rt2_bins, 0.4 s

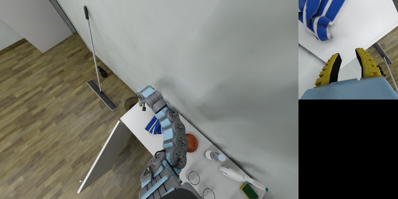R 552 -112 952, 0 0 -100, 14 99 0, 45. Base. Head -25 69. Camera 271 -24 1812, 33 -15 -93, -42 -91 0

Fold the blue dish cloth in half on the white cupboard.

0 90 85 88 129 128 122 156 128 128 128 128 128
